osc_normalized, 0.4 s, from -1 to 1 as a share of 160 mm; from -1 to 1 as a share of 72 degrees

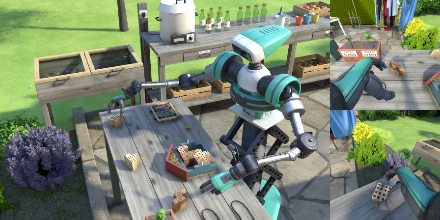R 610 -597 94, 45 22 -87, 43 -90 -1, 75, tips 15 2 124, 23 92 126, 7 92 125, -10 40 66, -21 39 60. L 605 300 147, 1 -58 -81, -100 -1 -1, 73, tips 15 -2 124, 24 -90 125, 6 -91 125, -10 -40 66, -21 -39 60. Base. Camera 1414 1174 1263, -48 -71 -52, -82 57 -4

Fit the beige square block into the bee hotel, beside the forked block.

[0.001, -0.004, -0.185, 0.000, 0.000, 0.000, -0.57, 0.000, 0.000, 0.000, 0.000, 0.000, 0.000, 0.000, 0.000, 0.000, 0.000, 0.000, 0.000, 0.000, 0.000, 0.000, 0.000, 0.000, 0.000, 0.000, 0.000, 0.000, -0.54, 0.000, 0.000, 0.000, 0.000, 0.000, 0.000, 0.000, 0.000, 0.000, 0.000, 0.000, 0.000, 0.000, 0.000, 0.000, 0.000, 0.000, 0.000]
